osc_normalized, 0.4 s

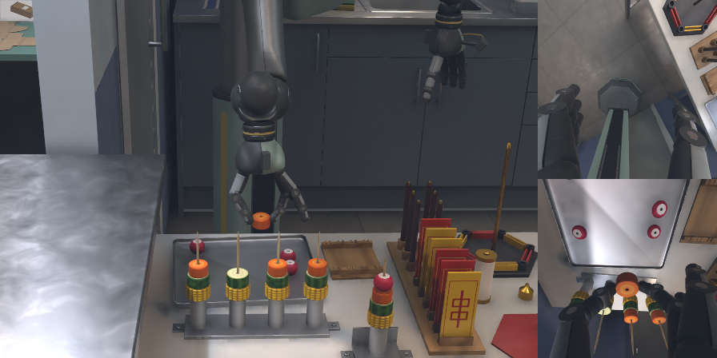R 403 -671 165, 14 -12 -98, 66 75 0, 28, tips 0 -24 145, 23 86 142, 0 22 146, -23 78 145. L 481 -62 280, 0 0 -100, 0 -100 0, 126, tips 0 76 145, 23 -74 147, 0 -74 147, -23 -74 147. Base. Camera 1195 -1807 855, -52 75 -41, 82 57 2

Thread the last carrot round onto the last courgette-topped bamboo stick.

[0.166, -0.534, 0.336, -0.020, -0.044, 0.529, 0.79, 0.000, 0.000, 0.000, 0.000, 0.000, 0.000, 0.000, 0.000, 0.000, 0.000, 0.000, 0.000, 0.000, 0.000, 0.000, 0.000, 0.000, 0.000, -1.00, 0.000, 0.000, 0.000, 0.000, 0.000, 0.000, 0.000, 0.000, 0.000, 0.000, 0.000, 0.000, 0.000, 0.000, 0.000]
